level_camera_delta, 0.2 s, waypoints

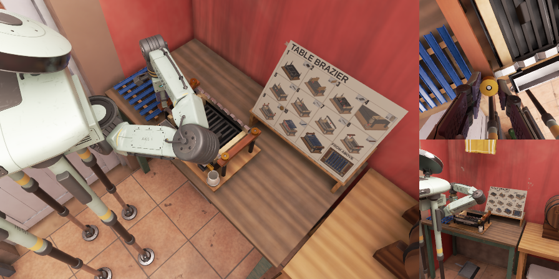R -175 856 723, -1 100 0, 31 0 -95, 25. Base. Camera 1022, 0 84 54, 100 0 0

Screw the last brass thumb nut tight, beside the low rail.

R500500500500500500492 B500500500
